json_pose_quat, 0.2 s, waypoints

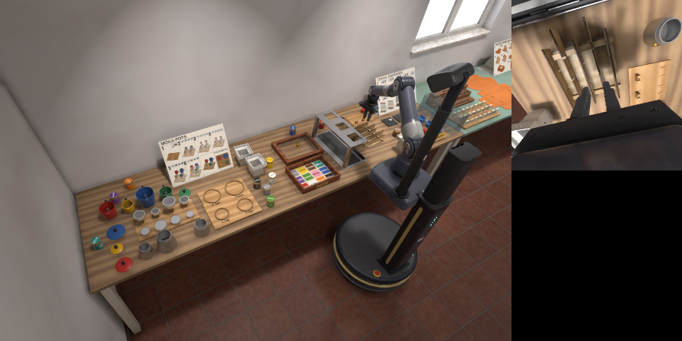R 602 -197 158, 0 0 -100, 100 9 0, 26. Base. Camera -680 1373 1510, 62 -32 -72, -45 -89 1
{"arm": {"position": [0.602, -0.197, 0.158], "rotation": [0.000, 0.675, 0.738, -0.003], "gripper": 0.026}, "base": [0.000, 0.000, 0.000]}

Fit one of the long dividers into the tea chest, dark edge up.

{"arm": {"position": [0.609, -0.200, 0.146], "rotation": [0.003, 0.679, 0.734, -0.002]}}
